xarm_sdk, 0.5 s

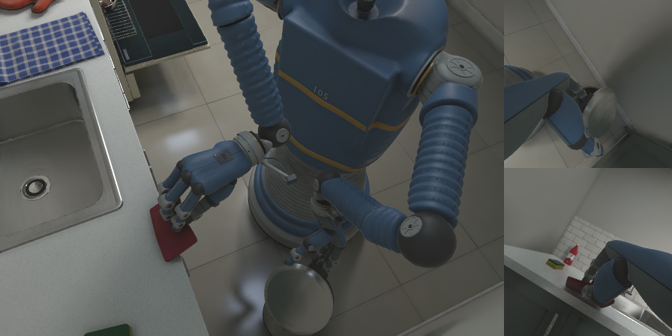R 715 6 971, 71 -12 -70, 68 -18 71, 1, tips 27 59 197, 37 86 199, 7 86 199, -22 83 194. L 458 263 563, 75 -6 -65, 52 -55 66, 129, tips 26 3 198, 37 -152 200, 7 -153 200, -22 -154 194. Camera 899 373 1863, -39 -33 -86, -67 75 2
right.set_servo_cartesian([715.2, 5.5, 971.2, 134.4, -2.7, 77.5])
right.set_gripper_position(6)
right.move_thumb(26.9, 59.3, 196.6)
right.move_index(37.2, 86.2, 199.3)
right.move_middle(6.8, 86.4, 198.8)
right.move_ring(-22.3, 82.7, 194.0)
left.set_servo_cartesian([457.6, 262.7, 563.2, 134.8, -22.2, 64.5])
left.set_gripper_position(716)
left.move_thumb(26.4, 3.0, 198.1)
left.move_index(37.2, -151.7, 200.0)
left.move_middle(7.2, -152.9, 199.5)
left.move_ring(-21.9, -153.8, 193.6)

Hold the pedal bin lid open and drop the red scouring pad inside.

right.set_servo_cartesian([711.3, 7.8, 1010.3, 134.4, -2.7, 77.4])
right.set_gripper_position(0)
right.move_thumb(26.8, 60.8, 197.1)
right.move_index(36.5, 82.5, 198.9)
right.move_middle(6.9, 85.2, 198.2)
right.move_ring(-22.3, 81.1, 193.9)
left.set_servo_cartesian([473.4, 262.3, 581.5, 134.3, -22.6, 64.7])
left.set_gripper_position(717)
left.move_thumb(26.5, 3.7, 198.0)
left.move_index(37.2, -151.3, 199.4)
left.move_middle(7.1, -153.1, 199.5)
left.move_ring(-22.0, -153.3, 193.6)
